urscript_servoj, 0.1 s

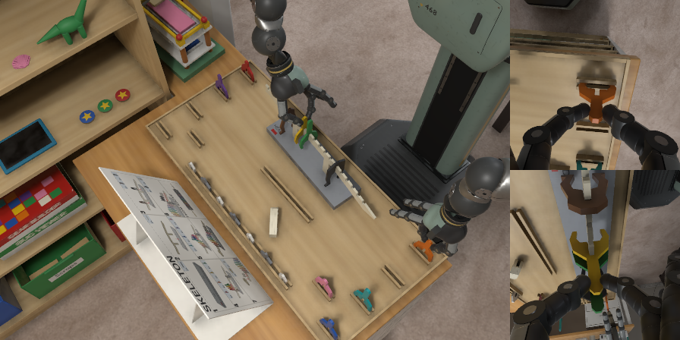R joints 112 46 -115 115 -49 23 -15, 478 -100 164, -7 47 -88, -100 0 8, 8, tips 0 -13 144, 23 84 143, 0 13 146, -23 78 145. L joints 113 64 -121 124 -72 -1 57, 441 314 95, 8 -4 -100, 1 100 -4, 11, tips 0 16 145, 23 -102 130, 0 -13 148, -23 -102 129. Torso joints 684. Base. Camera 971 438 1258, -25 -40 -88, -79 61 -5
servoj([1.9530, 0.8108, -2.0155, 2.0009, -0.8609, 0.4055, -0.2626]) # right
rq_move(238) # right
set_thumb([0.000, -0.013, 0.144]) # right
set_index([0.023, 0.084, 0.143]) # right
set_middle([0.000, 0.013, 0.146]) # right
set_ring([-0.023, 0.078, 0.145]) # right
servoj([1.9680, 1.1236, -2.1097, 2.1704, -1.2534, -0.0148, 1.0028]) # left
rq_move(232) # left
set_thumb([0.000, 0.016, 0.145]) # left
set_index([0.023, -0.102, 0.130]) # left
set_middle([0.000, -0.013, 0.148]) # left
set_ring([-0.023, -0.102, 0.129]) # left
set_torso([0.684])
set_base([0.000, 0.000, 0.0000])

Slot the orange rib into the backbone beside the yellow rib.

servoj([1.9733, 0.8002, -2.0394, 2.0031, -0.8487, 0.4070, -0.2531]) # right
rq_move(255) # right
set_thumb([0.000, -0.013, 0.143]) # right
set_index([0.023, 0.085, 0.143]) # right
set_middle([0.000, 0.012, 0.146]) # right
set_ring([-0.023, 0.079, 0.145]) # right
servoj([2.0071, 1.1084, -2.0843, 2.1883, -1.2892, 0.0299, 1.0311]) # left
rq_move(255) # left
set_thumb([0.000, 0.005, 0.140]) # left
set_index([0.023, -0.097, 0.134]) # left
set_middle([0.000, 0.006, 0.139]) # left
set_ring([-0.023, -0.096, 0.134]) # left
set_base([0.000, 0.000, 0.0001])
